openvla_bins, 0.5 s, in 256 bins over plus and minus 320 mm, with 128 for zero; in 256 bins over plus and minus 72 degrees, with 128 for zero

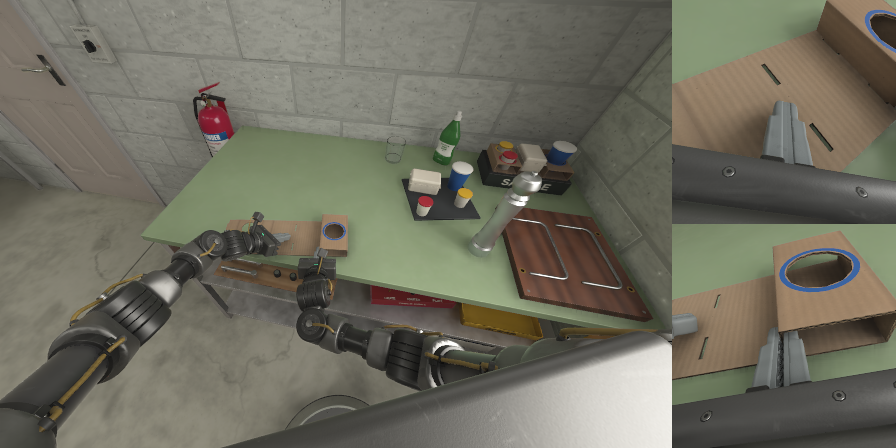R -54 91 835, 2 -46 89, 100 2 -1, 3. L -176 45 884, 60 -8 80, 70 55 -46, 0. Base. Head -13 49. Camera 716, 0 -65 -76

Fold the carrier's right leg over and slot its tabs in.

129 129 130 128 128 128 11 128 128 128 128 128 128 1 128 128 128 128 128
